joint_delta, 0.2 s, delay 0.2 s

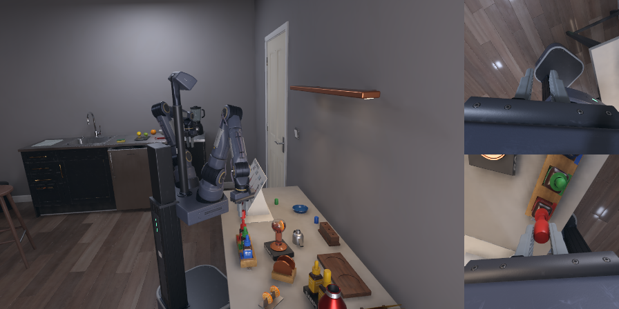R joints -23 15 -125 129 24 42 -24, 51 -468 170, 1 0 -100, -100 3 -1, 23. L joints 33 -17 1 111 -17 75 0, 240 410 328, 1 0 -100, 50 -87 1, 25. Torso joints 576. Base. Camera -708 -1471 808, 56 79 -26, 81 -59 -4

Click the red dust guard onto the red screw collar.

R529465550508472457528477 B500500500
